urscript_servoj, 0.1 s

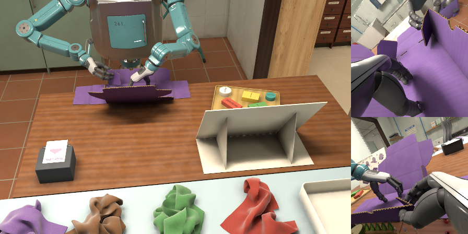R joints 40 63 -69 131 155 24 -28, 433 -90 897, 15 92 -37, 99 -14 7, 20, tips 16 32 122, 21 65 124, 4 69 124. L joints 59 14 -41 82 63 -81 -35, 548 37 857, 1 0 -100, -23 97 0, 52, tips 15 -15 124, 21 -82 125, 4 -81 125. Torso joints 248. Base. Camera 1976 26 1866, -77 10 -63, 13 99 0
servoj([0.6898, 1.1063, -1.1990, 2.2793, 2.7008, 0.4103, -0.4845]) # right
rq_move(203) # right
set_thumb([0.016, 0.032, 0.122]) # right
set_index([0.021, 0.065, 0.124]) # right
set_middle([0.004, 0.069, 0.124]) # right
servoj([1.0341, 0.2526, -0.7145, 1.4297, 1.1012, -1.4158, -0.6039]) # left
rq_move(117) # left
set_thumb([0.015, -0.015, 0.124]) # left
set_index([0.021, -0.082, 0.125]) # left
set_middle([0.004, -0.081, 0.125]) # left
set_torso([0.248])
set_base([0.000, 0.000, 0.0000])

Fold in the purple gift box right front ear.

servoj([0.7030, 1.0886, -1.2126, 2.2739, 2.7122, 0.4228, -0.4976]) # right
rq_move(238) # right
set_thumb([0.017, 0.041, 0.120]) # right
set_index([0.021, 0.058, 0.123]) # right
set_middle([0.004, 0.064, 0.123]) # right
servoj([1.0135, 0.2575, -0.7185, 1.4201, 1.0960, -1.3981, -0.6233]) # left
rq_move(116) # left
set_thumb([0.015, -0.014, 0.124]) # left
set_index([0.021, -0.081, 0.125]) # left
